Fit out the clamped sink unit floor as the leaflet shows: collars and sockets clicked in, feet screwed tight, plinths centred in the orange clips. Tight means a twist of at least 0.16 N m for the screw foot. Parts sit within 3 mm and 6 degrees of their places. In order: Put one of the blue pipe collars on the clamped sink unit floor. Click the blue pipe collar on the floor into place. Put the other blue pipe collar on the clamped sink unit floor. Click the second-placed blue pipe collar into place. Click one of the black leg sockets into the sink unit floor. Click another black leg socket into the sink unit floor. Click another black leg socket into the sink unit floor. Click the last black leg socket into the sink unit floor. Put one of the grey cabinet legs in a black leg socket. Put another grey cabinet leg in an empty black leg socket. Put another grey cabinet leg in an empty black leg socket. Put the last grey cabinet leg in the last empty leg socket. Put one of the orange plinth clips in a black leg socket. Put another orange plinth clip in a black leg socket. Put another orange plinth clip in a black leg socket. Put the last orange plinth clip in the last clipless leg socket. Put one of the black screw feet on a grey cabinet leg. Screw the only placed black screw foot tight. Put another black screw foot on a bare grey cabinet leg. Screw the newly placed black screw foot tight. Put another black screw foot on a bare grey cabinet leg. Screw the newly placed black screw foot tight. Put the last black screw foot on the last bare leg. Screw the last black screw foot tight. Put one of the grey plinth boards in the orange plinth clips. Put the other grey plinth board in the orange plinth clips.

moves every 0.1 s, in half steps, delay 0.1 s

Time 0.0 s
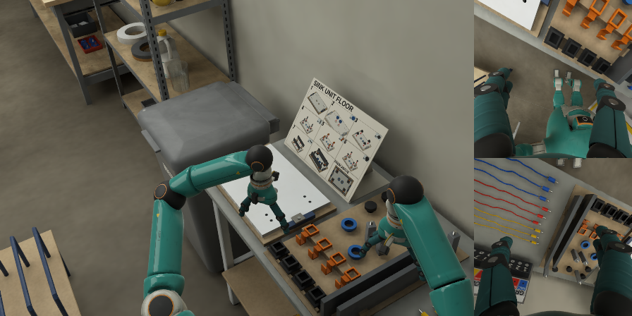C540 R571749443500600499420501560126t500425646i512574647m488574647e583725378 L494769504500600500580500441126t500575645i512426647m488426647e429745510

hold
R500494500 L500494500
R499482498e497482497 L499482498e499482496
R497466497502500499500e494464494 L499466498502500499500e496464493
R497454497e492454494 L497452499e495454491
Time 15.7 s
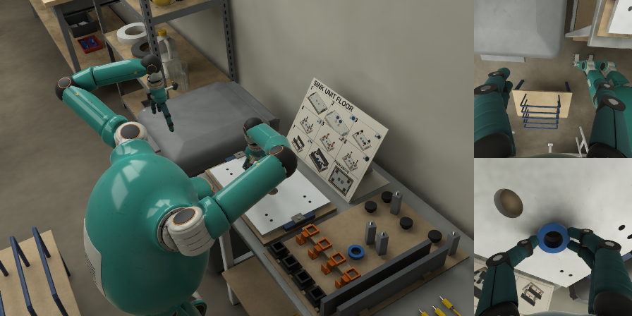C540 R493810599504599510407500536042t500470645i512529646m488529646e509732524 L404770646500600500548500413126t500575645i512426647m488426647e332719626

R499500496
R499500496
hold
R500502500496500501500
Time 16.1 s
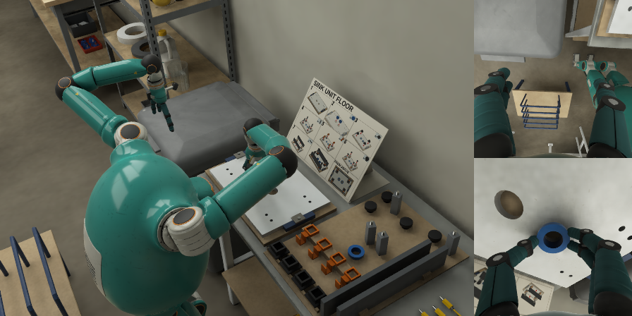C540 R493810599504599510407500536042t500470645i512529646m488529646e510732523 L404770646500600500548500413126t500575645i512426647m488426647e332719626

R501506502493500504500
R502508506487500506500
R502508508483500507500
R501506504487500504500
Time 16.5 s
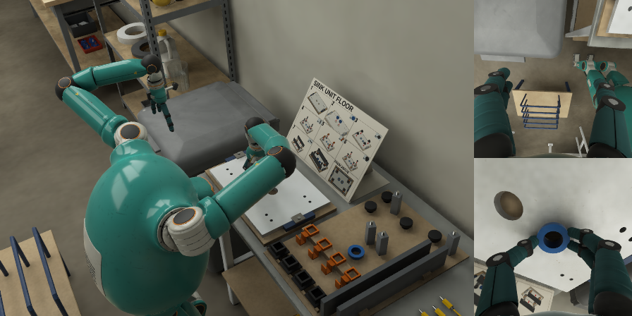C540 R493811599501600505407499536042t500470645i512529646m488529646e508734526 L404770646500600500548500413126t500575645i512426647m488426647e332719626

hold
R500500500
hold
hold
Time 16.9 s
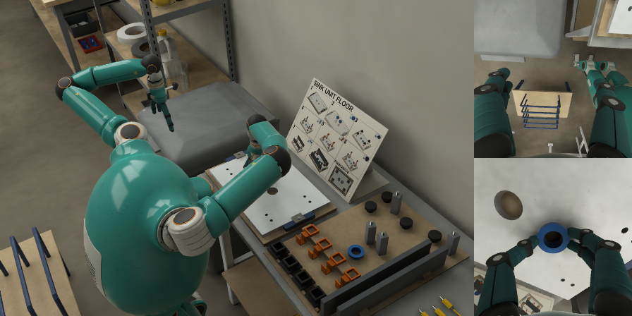C540 R493812600499600499407500536042t500470645i512529646m488529646e505736529 L404770645500600500548500413126t500575645i512426647m488426647e332719626

hold
R500502500t500510498i500492499m500492499
Rt500503500i500497500m500497500
Rt500499500i500501500m500501500
Rt500498500i500502500m500502500
Rt500497500i500503500m500503500
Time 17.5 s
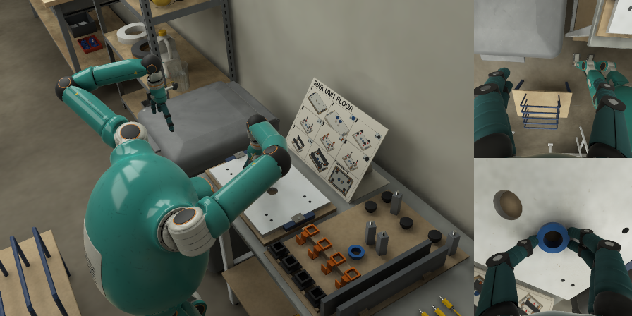C540 R493813600499600499407500536044t500469646i512530647m488530647e505736529 L404770646500600500548500413126t500575645i512426647m488426647e332719626

Rt500496500i500504500m500504500
hold
hold
R500498500
R502488499i500501500m500501500
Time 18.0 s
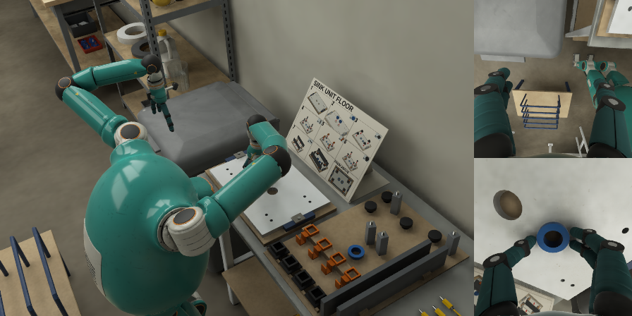C540 R493813600499600499407500536053t500464646i512534646m488534647e505736529 L404770646500600500548500413126t500575645i512426647m488426647e332719626

R502476499t500504500i500496500m500496500
R502482499t500512500i500488500m500488500
Rt500504500i500497500m500497500
R500500500t500502500i500498500m500498500
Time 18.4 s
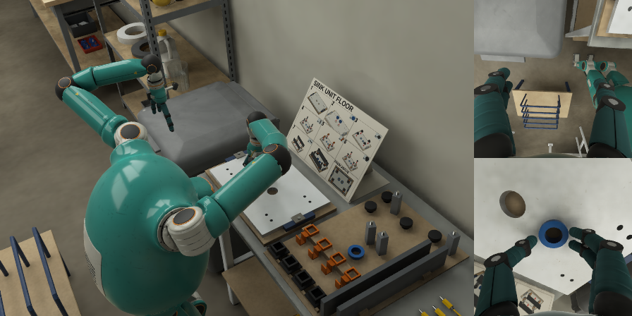C540 R493809600499600499407500536040t500471646i512528647m488528647e506734528 L404770646500600500548500413126t500575645i512426647m488426647e332719626

Rt500502500i500498500m500498500
Rt500507498i500495499m500494499
Rt500504500i500497500m500497500
Rt500502500m500499500
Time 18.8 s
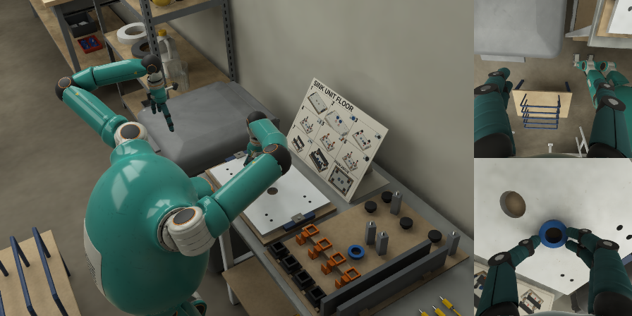C540 R493809600499600499407500536036t500473645i512526646m488526647e506734528 L404770646500600500548500413126t500575645i512426647m488426647e332719626

Rt500505499i500496499m500496499
Rt500501500i500499500m500499500
Rt500505499i500496499m500496499
Rt500499501i500499501m500499501
Rt500503500i500498500m500498500
R500506500t500498501i500500501m500501501
R500510500
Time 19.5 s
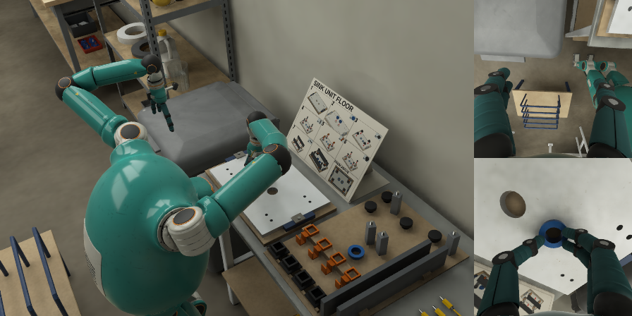C540 R493809600499600499407500536026t500479645i512522646m488522646e506734528 L404770646500600500548500413126t500575645i512426647m488426647e332719626

R500512500
R500512500t500498500
Ri500501500
hold
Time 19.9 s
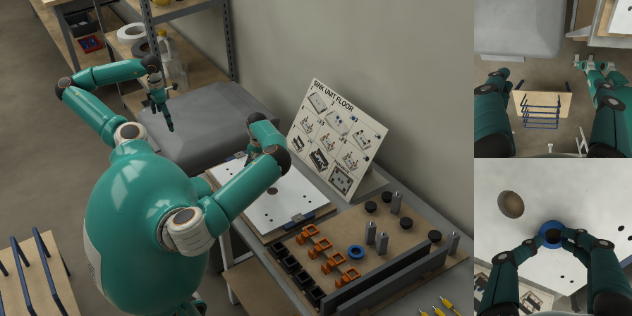C540 R493810600499600500407499536027t500477645i512521646m488521646e506735528 L403770645500600500548500413126t500575645i512426647m488426647e332719626

Ri500502501
hold
Ri500503501m500503501
R502498499
R505486494
R516470478i500502501m500502501
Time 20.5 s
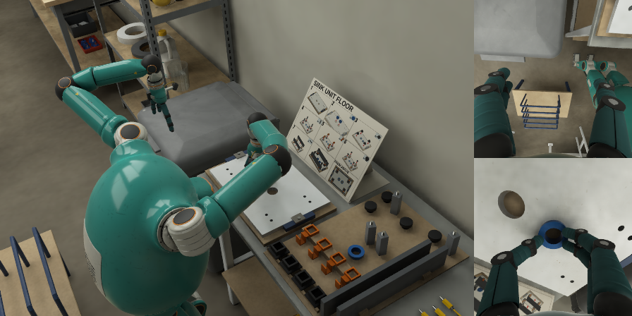C540 R493810599499600499407499536029t500476645i512523646m488523646e506735528 L404770646499600500548500413126t500575645i512426647m488426647e332719626

R534464454500502500500t500495500i500504500m500505500
R555478426500504500500t500487500i500512500m500512500
R572494408500506500500t500483500i500516500m500515500
R580500400501506502500m500512500e555482401
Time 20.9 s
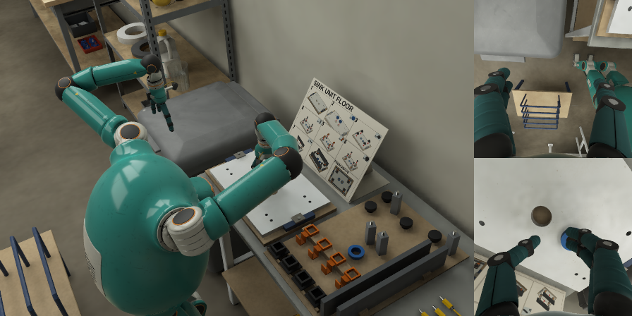C540 R503804588500600499408500538045t500468645i512530647m488531647e513730519 L403770646500600500548500413126t500575645i512426647m488426647e332719626

R579502398501506502500
R577502398498506501500t500498500
R577500398498506501500
R577500398
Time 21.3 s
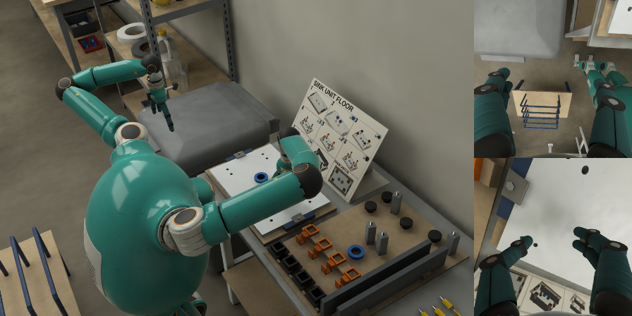C540 R520805566499600500409499542063t500459645i512540647m488540647e524727496 L404770646500600500548500413126t500575645i512426647m488426647e332719626

R579502398500504500500
R579502398500506500500
R577502398498506501500
R578502400498506501500
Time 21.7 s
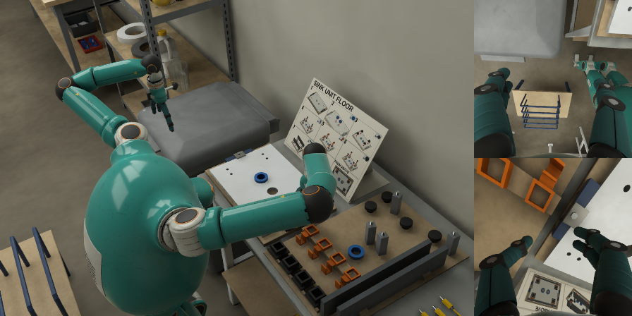C540 R537805543498600500411498546064t500459645i512540647m488540647e527727474 L404770646500600500548500413126t500575645i512426647m488426647e332719626

R578502400499506498500e491496425
R578500400499506498500e487494433
R576500401500506500500
R569502412500506500500
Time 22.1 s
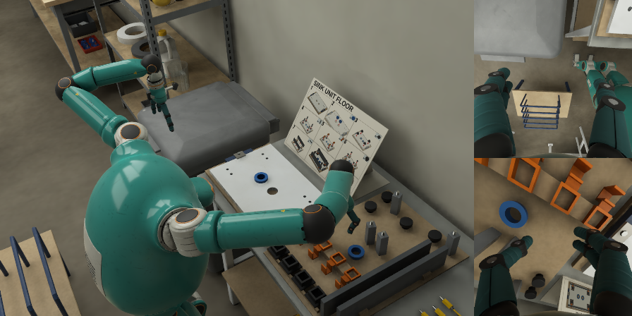C540 R556805519499600500414499550064t500459645i512540647m488540647e525727454 L403770646500600500548500413126t500575645i512426647m488426647e332719626

R557506428
R534512456
R515520481
R505514494
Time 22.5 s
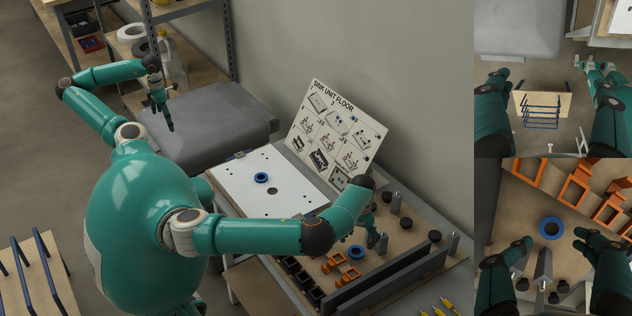C540 R564807508498600500414498551064t500459645i512540647m488540647e524728449 L404770645500600500548500413126t500575645i512426647m488426647e332719626

R502504499
R500500500500502500500
hold
hold
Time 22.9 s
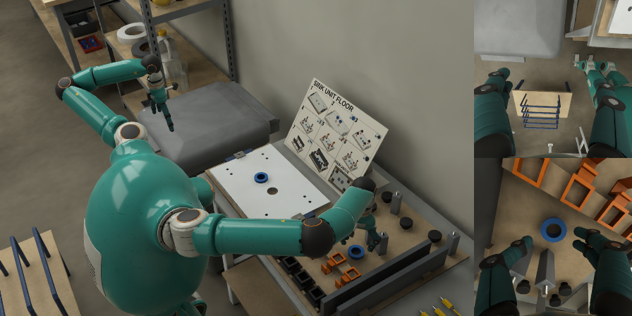C540 R565808508499600500415499552064t500459645i512540647m488540647e524729449 L404770646500600500548500413126t500575645i512426647m488426647e332719626

R500508500
R500518500
R500530500
R500536500
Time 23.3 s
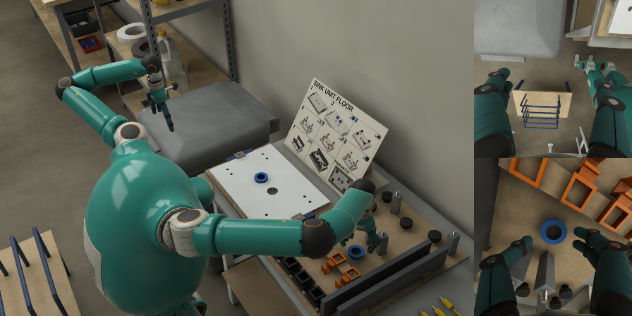C540 R565811508498600500415499552064t500459645i512540647m488540647e524730449 L404770646500600500548500413126t500575645i512426647m488426647e332719626

R500532500
R500522500
R500510500
hold
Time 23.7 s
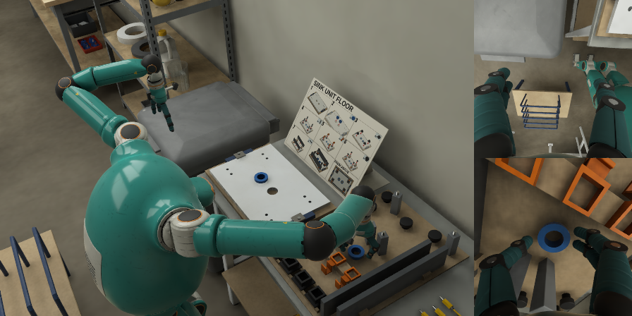C540 R565817508498600500415499552064t500459645i512540647m488540647e525733450 L404770646500600500548500413126t500575645i512426647m488426647e332719626

hold
Rt500508500i500492500m500492500
Rt500512500i500488500m500488500
Rt500512500i500488500m500488500
Rt500503499i500497499m500497499
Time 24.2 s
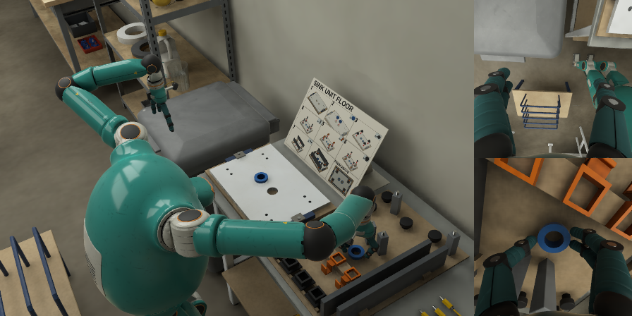C540 R565817508498600500415499552047t500467645i512532647m488532647e525733450 L404770646500600500548500413126t500575645i512426647m488426647e332719626

Rt500506499i500495499m500495499
Rt500512497i500492498m500492498
Rt500513497i500490498m500490498
Rt500514497i500489498m500489498
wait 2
R500488500
R498470501
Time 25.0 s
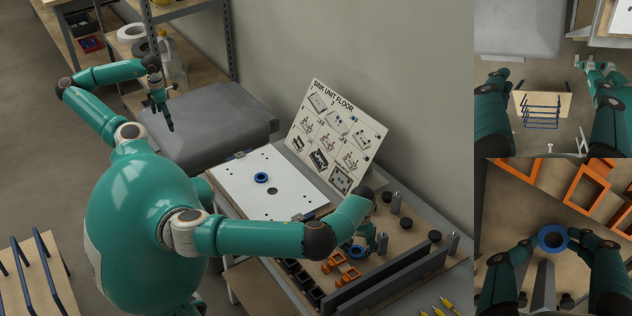C540 R565817508499600500415499552042t500470645i512529647m488529647e525733450 L404770646500600500548500413126t500575645i512426647m488426647e332719626

R494442506500498500500
R486426517
R460438548502494499500e498466513
R434462577502490499500
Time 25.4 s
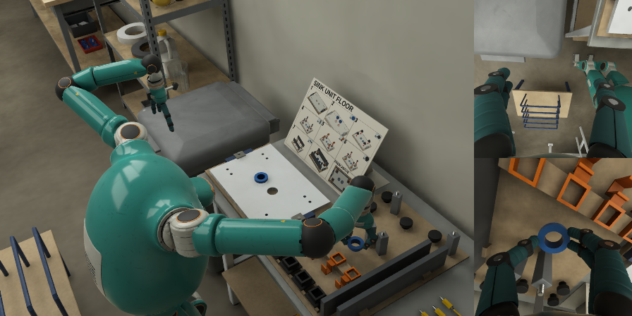C540 R562804511499600501414499551042t500470645i512529647m488529647e524726450 L404770645500600500548500413126t500575645i512426647m488426647e332719626

R421484596504486501500
R418494601504486501500
R418502599504486499500
R418502599506486498500e509494568
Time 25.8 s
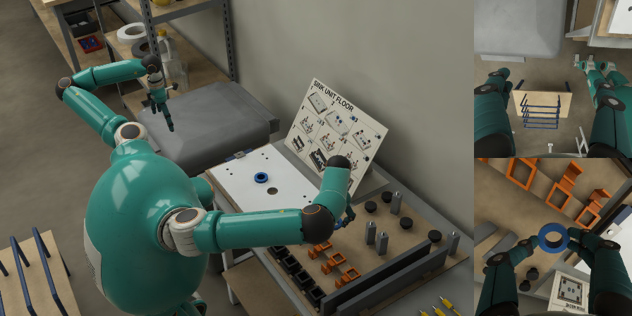C540 R547801529499600503410498543042t500470645i512529647m488529647e525725458 L404770646500600500548500413126t500575645i512426647m488426647e332719626

R416500600506486500500
R416500600506486500500
R418500601506488498500
R418504601506488498500
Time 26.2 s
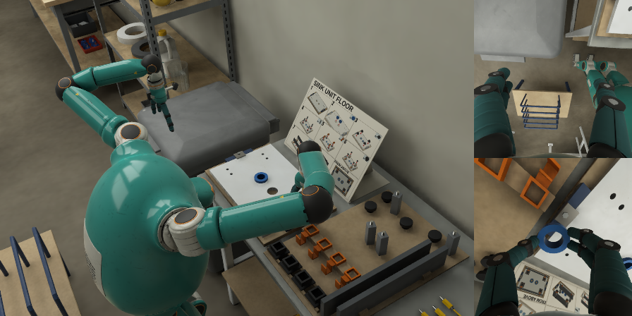C540 R529801550500600507406497533042t500470645i512529647m488529647e527724474 L404770646500600500548500413126t500575645i512426647m488426647e332719626

R418502599506486498500
R419502596506486498500
R430510585504488499500e476504585
R444518568504492499500
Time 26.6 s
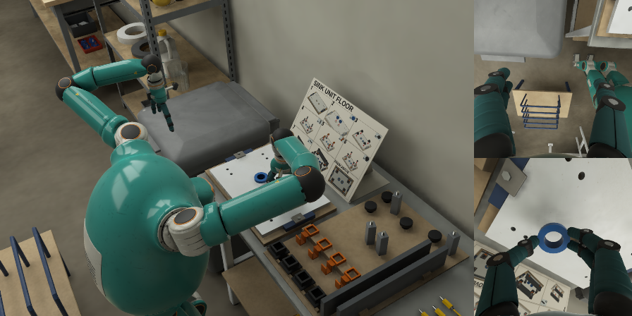C540 R509802574500599511403498523042t500470645i512529647m488529647e522726499 L404770646499600500548500413126t500575645i512426647m488426647e332719626

R466524540504494499500
R486528515
R499520503
R500510500
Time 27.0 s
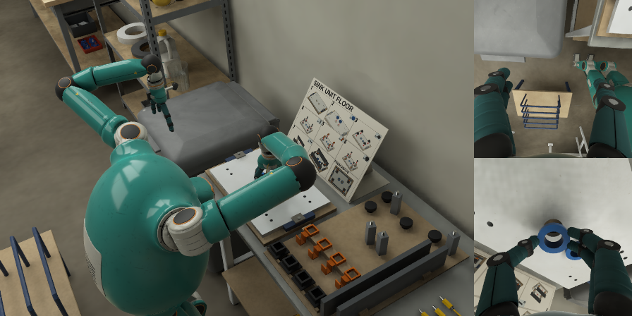C540 R503806582501599512402498519042t500470645i512529647m488529647e521728505 L403770646499600500548500413126t500575645i512426647m488426647e332719626

R500504500
R500504500
hold
hold
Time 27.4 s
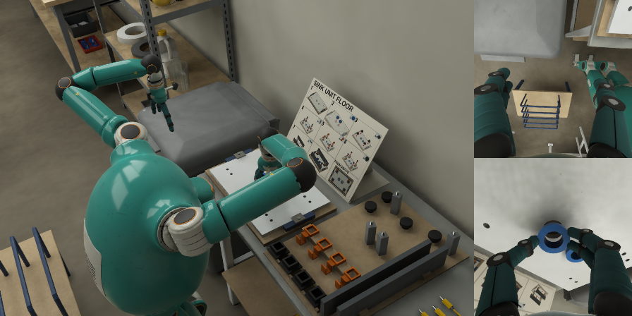C540 R503808582501599512402498519042t500470645i512529647m488529647e521729505 L403770646500600500548500413126t500575645i512426647m488426647e332719626

hold
R500506500
R500512500497500499500
R500512500
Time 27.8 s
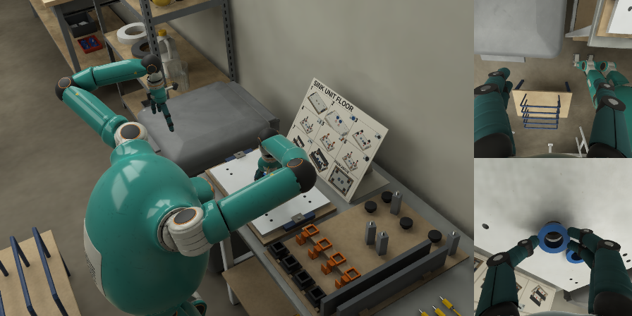C540 R503809582501599512402498519042t500470645i512529647m488529647e521729505 L404770646500600500548500413126t500575645i512426647m488426647e332719626

R500508500
R499506498
hold
hold
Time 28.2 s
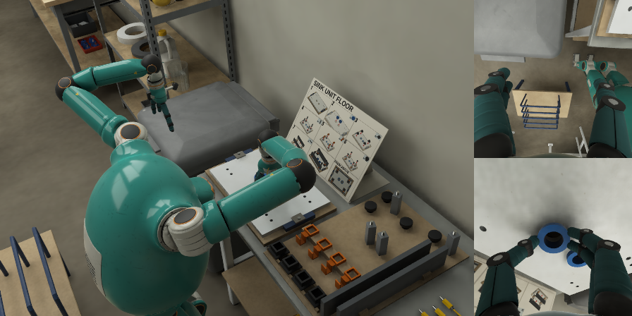C540 R503811582501599511402499519042t500470645i512529647m488529647e520730506 L404770646500600500548500413126t500575645i512426647m488426647e332719626

R499500498
R499500496
R499500496
R500502500496500501500
R501504502492500500500
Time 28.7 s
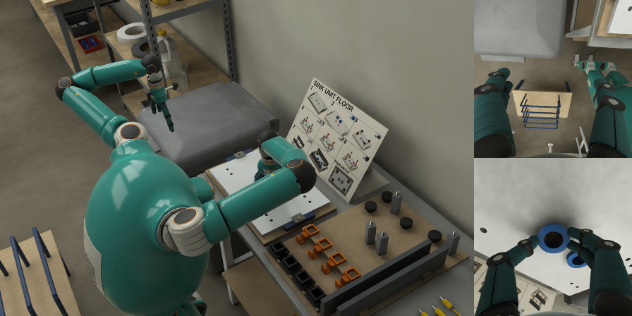C540 R503811581501599511402499519042t500470645i512529647m488529647e521730505 L404770646500600500548500413126t500575645i512426647m488426647e332719626

R500508506486500502500
R502508508482500503500
R502506506486500502500
hold
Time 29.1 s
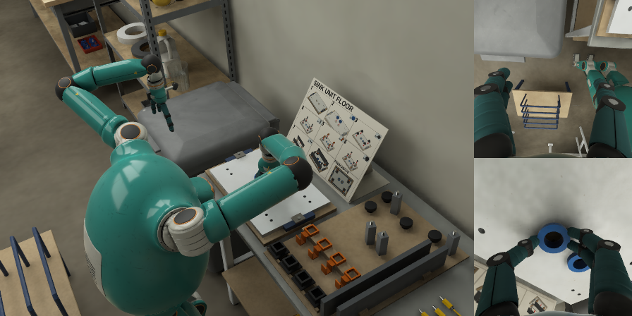C540 R503812582499600500402499519042t500470645i512529647m488529647e518732512 L404770646500600500548500413126t500575645i512426647m488426647e332719626

hold
R500502500
Rt500510497i500492498m500492498
Rt500503499i500497499m500497499
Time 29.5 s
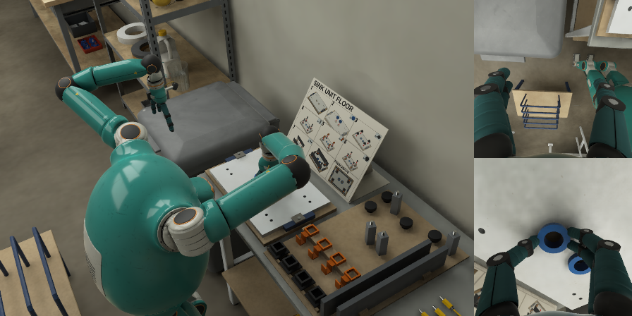C540 R503812582499600499402499519042t500470645i512530647m488529647e518732512 L404770645500600500548500413126t500575645i512426647m488426647e332719626

Rt500499500i500501500m500501500
Rt500498500i500502500m500502500
Rt500497500i500503500m500503500
Rt500496500i500504500m500504500
Rt500496500i500504500m500504500
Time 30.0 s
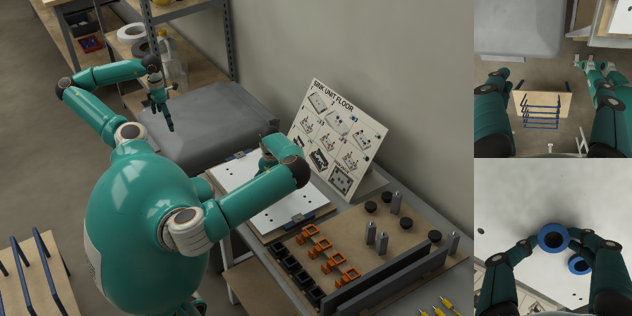C540 R503813582499600499402499519047t500468645i512532647m488532647e518732512 L404770646500600500548500413126t500575645i512426647m488426647e332719626

hold
hold
R500488500
R500478500t500504500i500496500m500496500
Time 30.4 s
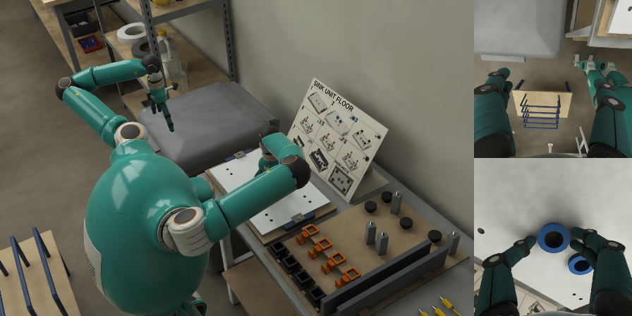C540 R503812582499600499402499520054t500464645i512535647m488535647e518732512 L404770646500600500548500413126t500575645i512426647m488426647e332719626

R500482500t500512500i500488500m500488500
Ri500488500m500488500
Rt500502500i500498500m500498500
Rt500506499i500495499m500495499
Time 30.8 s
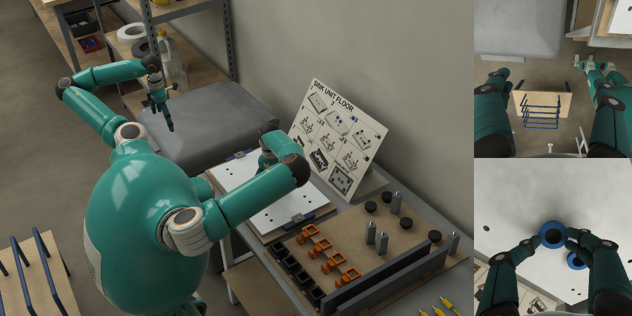C540 R503809582499600499402499519034t500474645i512525647m488525647e517731512 L404770646500600500548500413126t500575645i512426647m488426647e332719626

Rt500502500i500498500m500498500
Rt500507498i500494499m500494499
Rt500500501i500498500m500499500
R500502500t500503500i500498500m500498500
R500506500t500498501i500501501m500501501
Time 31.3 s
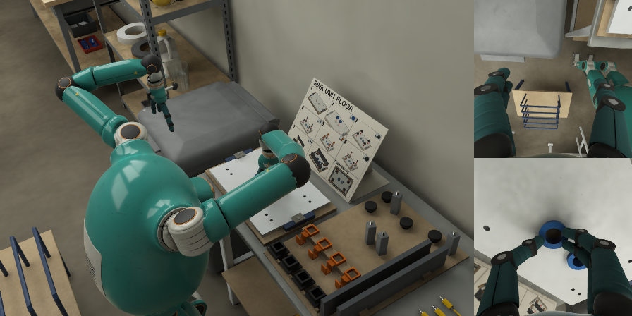C540 R503809582499600499402499519026t500478644i512522646m488522646e517731512 L404770646500600500548500413126t500575645i512426647m488426647e332719626

R500510500
R500512500
R500514500
hold
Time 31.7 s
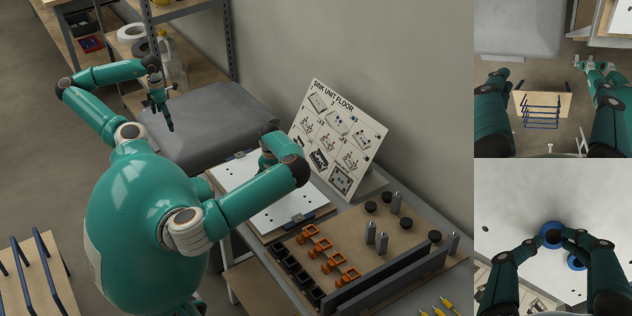C540 R503810582499600499402499519028t500477645i512522646m488522646e517731512 L403770645500600500548500413126t500575645i512426647m488426647e332719626

hold
R502502499i500502501
R501490497m500502501
R500474479500494500500i500502501m500502501
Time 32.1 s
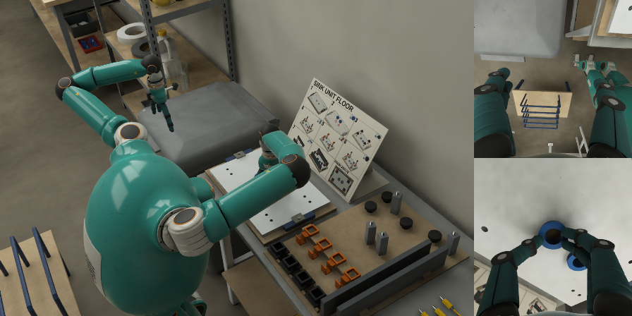C540 R503810582499600499402499519028t500476645i512522647m488522647e518731512 L404770646499600500548500413126t500575645i512426647m488426647e332719626

R500460454500486500500t500496500i500505500m500505500
R498470421500476500500t500489500i500510500m500510500
R499488396500468500500t500490500
R501496382498466501500
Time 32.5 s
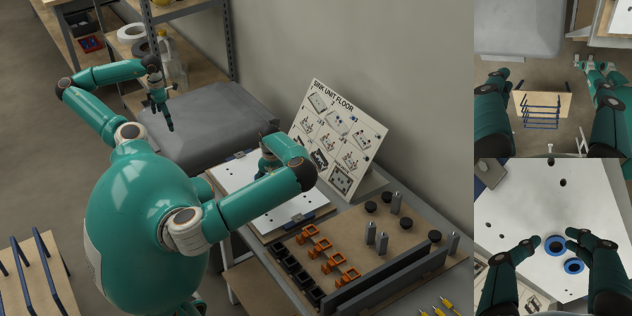C540 R503804569499600500400499506042t500470646i512529647m488529647e521726502 L403770646500600500548500413126t500575645i512426647m488426647e332719626

R500496380498464501500
R500496379498464501500e512482391
R500496379498464501500e503482388
R500496380498464501500
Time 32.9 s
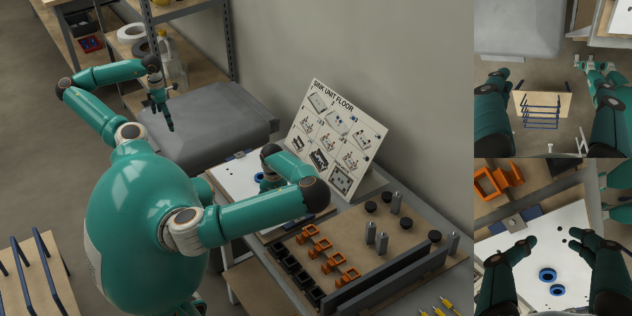C540 R503803540499600499403499476050t500466645i512533647m488533647e526722472 L404770646500600500548500413126t500575645i512426647m488426647e332719626

R500496385498466501500
R500500399497470503500
R500502420498476501500
R499510450498484501500
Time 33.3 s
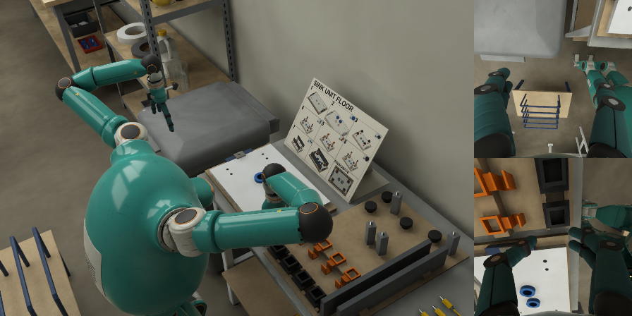C540 R503802520499600499410498457050t500466645i512533647m488533647e524721454 L404770645500600500548500413126t500575645i512426647m488426647e332719626

R499516477
R501512496
R502506499
hold
